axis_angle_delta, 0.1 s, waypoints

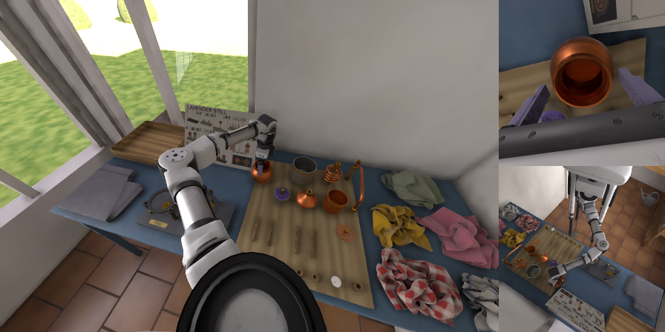R 808 -48 107, 0 1 -100, 97 -25 0, 104. Base. Camera 250 2 698, 68 2 -74, 3 -100 0

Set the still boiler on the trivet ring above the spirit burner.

position: 0.1 0.0 -0.6; rotation: -0.91 0.06 0.42 0.6
base: 0.0 0.0 0.0
